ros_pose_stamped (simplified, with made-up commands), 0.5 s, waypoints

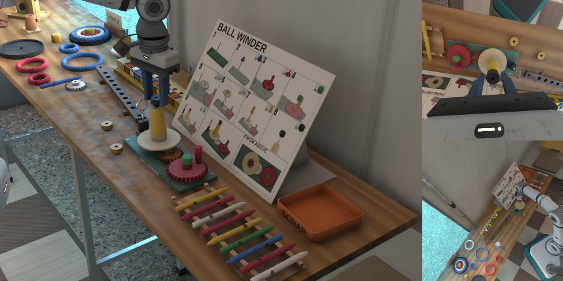R 567 42 155, -1 0 -100, -66 75 1, 39. Base. Camera 536 -1147 745, 11 85 -51, 99 -13 0
pose: {position: {x: 0.5674, y: 0.0419, z: 0.1550}, orientation: {x: 0.353, y: -0.936, z: -0.004, w: 0.004}}
gripper: {position: 0.0389}
base: {forward: 0.0000, left: 0.0000, turn_left: 0.000}

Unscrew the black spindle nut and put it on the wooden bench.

pose: {position: {x: 0.5676, y: 0.0421, z: 0.1548}, orientation: {x: -0.188, y: -0.982, z: -0.001, w: 0.007}}
base: {forward: -0.0001, left: 0.0000, turn_left: 0.000}
